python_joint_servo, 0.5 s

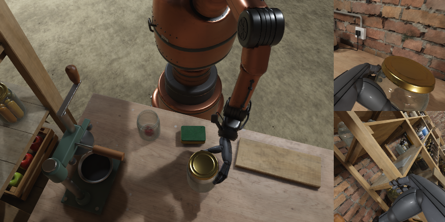R joints -34 27 -4 144 11 -72 71, 446 58 1363, 53 85 -3, 85 -53 -1, 81, tips 13 -10 103, 18 89 104, 3 90 105, -11 90 102. L joints 67 55 -3 101 -29 -60 70, 351 629 1014, 87 -1 -50, -1 -100 1, 81, tips 11 14 101, 18 -92 102, 3 -91 105, -11 -89 102. Torso joints 343. Camera 608 853 1911, -24 -46 -86, -88 48 -1
right.servo_j([-0.590, 0.479, -0.077, 2.510, 0.189, -1.260, 1.237])
right.gripper.move(0.081)
right.move_thumb(0.013, -0.010, 0.103)
right.move_index(0.018, 0.089, 0.104)
right.move_middle(0.003, 0.090, 0.105)
right.move_ring(-0.011, 0.090, 0.102)
left.servo_j([1.177, 0.953, -0.058, 1.767, -0.510, -1.041, 1.222])
left.gripper.move(0.081)
left.move_thumb(0.011, 0.014, 0.101)
left.move_index(0.018, -0.092, 0.102)
left.move_middle(0.003, -0.091, 0.105)
left.move_ring(-0.011, -0.089, 0.102)
torso.move(0.343)

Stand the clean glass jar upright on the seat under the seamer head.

right.servo_j([-0.590, 0.478, -0.077, 2.511, 0.187, -1.261, 1.238])
left.servo_j([1.177, 0.944, -0.057, 1.775, -0.513, -1.041, 1.225])
left.gripper.move(0.078)
left.move_thumb(0.011, -0.018, 0.105)
left.move_index(0.017, -0.071, 0.107)
left.move_middle(0.004, -0.074, 0.106)
left.move_ring(-0.010, -0.079, 0.104)
